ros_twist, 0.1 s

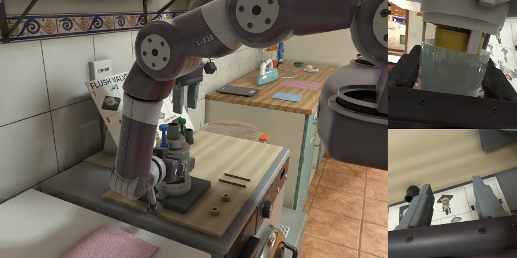R 545 -172 1053, 5 0 -100, 14 99 1, 58. L 491 -16 956, 13 -96 -25, 99 13 0, 84. Base. Camera 86 666 1339, 43 -83 -35, -89 -46 2

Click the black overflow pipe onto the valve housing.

right_twist: {linear: {x: 0.085, y: -0.178, z: -0.080}, angular: {x: -0.07, y: -0.14, z: -0.25}}
right_gripper: {position: 0.058}
left_twist: {linear: {x: 0.000, y: -0.003, z: -0.001}, angular: {x: 0.00, y: 0.00, z: 0.00}}
left_gripper: {position: 0.075}
cmd_vel: {linear: {x: 0.000, y: 0.000}, angular: {z: 0.00}}
